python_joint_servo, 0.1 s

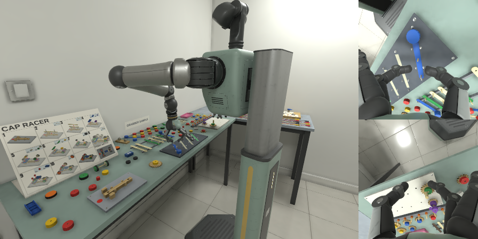R joints 114 90 -121 125 -84 -4 41, 347 -442 113, 1 0 -100, 11 99 0, 41, tips 0 -31 145, 23 102 129, 0 28 146, -23 102 129. L joints 89 34 -110 129 -70 -9 50, 342 112 57, -7 -7 -99, 67 74 -10, 24, tips 0 22 129, 23 -102 129, 0 -20 131, -23 -102 130. Torso joints 744. Base. Camera -343 751 460, 69 -67 -27, -70 -71 -1
right.servo_j([1.989, 1.572, -2.109, 2.190, -1.464, -0.075, 0.722])
right.gripper.move(0.041)
right.move_thumb(0.000, -0.031, 0.145)
right.move_index(0.023, 0.102, 0.129)
right.move_middle(0.000, 0.028, 0.146)
right.move_ring(-0.023, 0.102, 0.129)
left.servo_j([1.561, 0.597, -1.915, 2.252, -1.219, -0.163, 0.873])
left.gripper.move(0.024)
left.move_thumb(0.000, 0.022, 0.129)
left.move_index(0.023, -0.102, 0.129)
left.move_middle(0.000, -0.020, 0.131)
left.move_ring(-0.023, -0.102, 0.130)
torso.move(0.744)
base.move(0.000, 0.000, 0.000)

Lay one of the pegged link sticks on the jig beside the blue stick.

right.servo_j([1.993, 1.572, -2.105, 2.190, -1.471, -0.071, 0.723])
right.gripper.move(0.042)
right.move_index(0.023, 0.103, 0.130)
right.move_middle(0.000, 0.029, 0.147)
right.move_ring(-0.023, 0.103, 0.130)
left.servo_j([1.636, 0.546, -1.928, 2.136, -1.227, -0.045, 0.393])
left.move_index(0.023, -0.102, 0.130)
left.move_ring(-0.023, -0.102, 0.129)
torso.move(0.741)
